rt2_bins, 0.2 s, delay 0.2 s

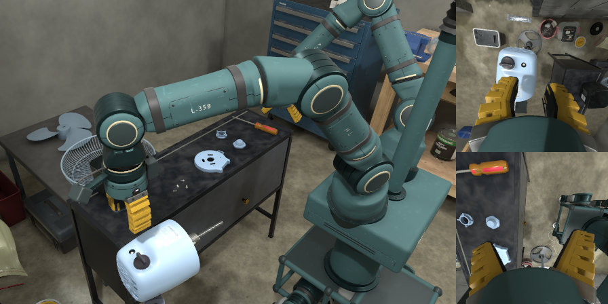R 481 -109 884, 1 -7 -100, -97 -26 0, 87. L 282 712 1105, 1 1 -100, 99 -12 1, 43. Camera -158 988 1614, 51 -63 -59, -75 -66 6

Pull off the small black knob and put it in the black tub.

0 128 128 128 128 128 128 0 118 133 125 128 128 128 133
